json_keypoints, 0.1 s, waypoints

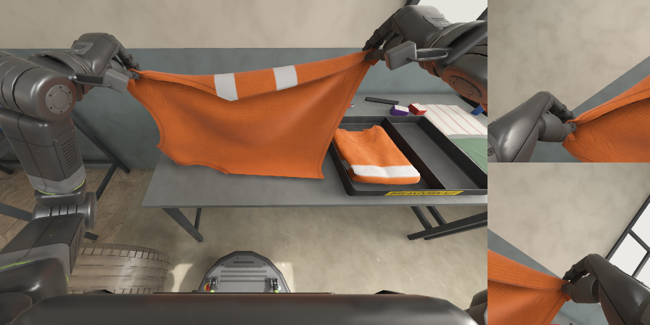R 513 -290 411, 70 0 -72, 72 0 70, 0, tips 18 45 124, 23 60 128, 4 57 127, -13 48 122, -27 49 110. L 511 272 371, 67 -1 -74, -74 0 -67, 0, tips 16 -42 124, 22 -57 127, 3 -55 126, -13 -47 121, -28 -49 110. Base. Head 0 50. Camera 94 0 559, 60 0 -80, 0 -100 0
{"right": {"points": [429.3, -289.7, 497.0, 505.9, -289.7, 404.1, 520.3, -289.7, 418.1], "thumb": [17.6, 44.7, 124.1], "index": [22.6, 60.5, 127.6], "middle": [4.2, 56.8, 126.8], "ring": [-12.9, 47.8, 121.8], "little": [-27.3, 49.1, 109.6]}, "left": {"points": [430.4, 273.0, 460.1, 503.7, 272.1, 364.6, 518.5, 272.0, 378.1], "thumb": [16.5, -42.1, 124.4], "index": [22.5, -56.9, 127.5], "middle": [2.9, -54.6, 126.4], "ring": [-12.6, -47.2, 121.2], "little": [-27.7, -49.1, 109.7]}, "base": [0.0, 0.0, 0.000], "head": [0.002, 0.874]}

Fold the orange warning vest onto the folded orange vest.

{"right": {"points": [452.9, -290.0, 475.0, 528.2, -290.0, 381.0, 542.7, -290.0, 394.8], "thumb": [22.2, 87.7, 95.8], "index": [18.8, 27.4, 111.7], "middle": [5.0, 40.1, 117.9], "ring": [-12.8, 48.2, 121.6], "little": [-27.2, 49.0, 109.6]}, "left": {"points": [457.2, 273.2, 439.2, 526.8, 272.2, 340.9, 542.1, 272.2, 353.8], "thumb": [22.5, -86.8, 94.8], "index": [18.4, -23.7, 111.0], "middle": [4.9, -39.8, 118.1], "ring": [-12.5, -47.8, 121.3], "little": [-28.0, -50.0, 109.6]}, "base": [0.0, 0.7, 0.000], "head": [0.014, 0.872]}
